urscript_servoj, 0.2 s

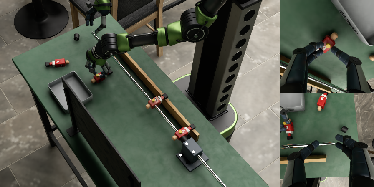R joints 27 -13 105 49 -91 50, 454 -279 121, 50 3 -87, 6 -100 -1, 42, tips 0 -30 145, 12 29 147, -12 29 147. L joints -30 18 61 20 -42 152, 541 -83 43, -1 -2 -100, 66 -75 1, 18, tips 0 18 146, 12 -17 146, -12 -17 147. Torso joints 821. Base. Camera 997 987 1530, -31 -48 -82, -85 53 1
servoj([0.4733, -0.2242, 1.8319, 0.8509, -1.5925, 0.8699]) # right
rq_move(170) # right
set_thumb([0.000, -0.030, 0.145]) # right
set_index([0.012, 0.029, 0.147]) # right
set_middle([-0.012, 0.029, 0.147]) # right
servoj([-0.5303, 0.3199, 1.0581, 0.3444, -0.7303, 2.6474]) # left
rq_move(219) # left
set_thumb([0.000, 0.018, 0.146]) # left
set_index([0.012, -0.017, 0.146]) # left
set_middle([-0.012, -0.017, 0.147]) # left
set_torso([0.821])
set_base([0.000, 0.000, 0.0000])

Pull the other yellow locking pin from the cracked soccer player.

servoj([-0.5297, 0.3098, 1.1066, 0.3312, -0.7669, 2.6653]) # left
rq_move(218) # left
set_thumb([0.000, 0.019, 0.145]) # left
